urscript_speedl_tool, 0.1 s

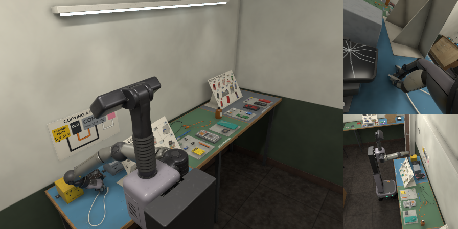R -442 897 939, -5 95 31, 99 0 17, 3, tips 13 29 104, 21 44 106, 5 46 105, -8 34 51. Base. Camera 917, -2 44 90, 100 5 0

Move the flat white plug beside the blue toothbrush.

speedl(in_tool([0.025, 0.006, -0.099, 0.00, 0.00, 0.00]), a=5)
rq_move(255)
set_thumb([0.000, 0.000, 0.000])
set_index([0.000, 0.000, 0.000])
set_middle([0.000, 0.000, 0.000])
set_ring([0.000, 0.000, 0.000])
set_base([0.000, 0.000, 0.00])
